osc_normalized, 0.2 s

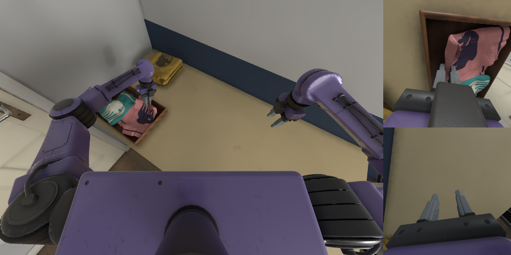R 365 -353 997, 0 0 -100, -100 -6 0, 41. L 550 261 858, -25 22 -94, -70 63 33, 13. Base. Head 0 66. Camera 110 0 1485, 41 0 -91, 0 -100 0

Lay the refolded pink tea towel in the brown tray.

[0.000, 0.000, 0.000, 0.000, 0.000, 0.000, 0.13, -0.010, -0.002, -0.064, -0.019, -0.023, 0.011, 0.86, 0.000, 0.000, 0.000, 0.000, 0.000]
